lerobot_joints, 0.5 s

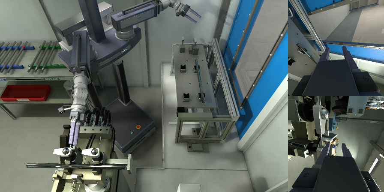R joints 33 11 17 -37 -20 -52, 572 -562 473, 68 -68 -27, 20 -19 96, 40. L joints 79 6 16 57 -59 18, 320 674 428, 80 37 -46, 42 20 89, 44. Torso joints 929. Camera 1123 -561 1315, -48 38 -79, 68 73 -6
{"right_j1.pos": 32.6, "right_j2.pos": 10.7, "right_j3.pos": 16.7, "right_j4.pos": -36.6, "right_j5.pos": -20.0, "right_j6.pos": -51.9, "right_grip.pos": 50, "left_j1.pos": 79.2, "left_j2.pos": 6.3, "left_j3.pos": 16.1, "left_j4.pos": 57.4, "left_j5.pos": -58.8, "left_j6.pos": 18.4, "left_grip.pos": 55, "t1.pos": 928.7}

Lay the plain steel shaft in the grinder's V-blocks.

{"done": true}
